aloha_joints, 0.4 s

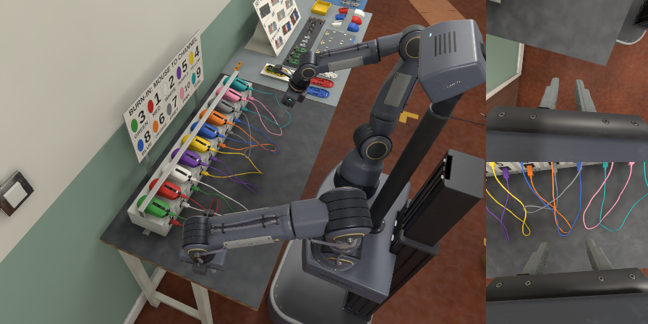R joints -21 -1 -13 116 -26 54 17, 396 -235 237, 27 1 -96, 2 -100 -1, 60. L joints 12 7 -17 94 -11 72 -105, 372 425 237, 1 -9 -100, -98 -19 1, 26. Torso joints 498. Base. Camera 147 739 1187, 24 -57 -79, -91 -41 2
[0.208, 0.116, -0.292, 1.633, -0.198, 1.265, -1.829, 0.24, -0.358, -0.015, -0.228, 2.029, -0.455, 0.936, 0.303, 0.55, 0.498, 0.000, 0.000, 0.000]

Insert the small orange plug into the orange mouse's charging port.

[0.207, 0.117, -0.291, 1.632, -0.199, 1.264, -1.828, 0.24, -0.377, -0.200, -0.183, 2.100, -0.481, 1.068, 0.326, 0.55, 0.498, 0.000, 0.000, 0.000]
